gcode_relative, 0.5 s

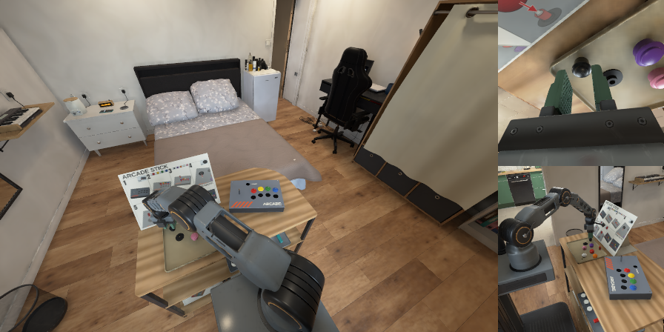R 548 324 55, -1 -1 -100, -38 -93 1, 29. Base. Camera 16 133 817, 68 -30 -67, -40 -92 0

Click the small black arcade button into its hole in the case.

G91 G1 X-1.3 Y-0.3 Z-10.0 A0.0 B0.0 C0.0 S22.1
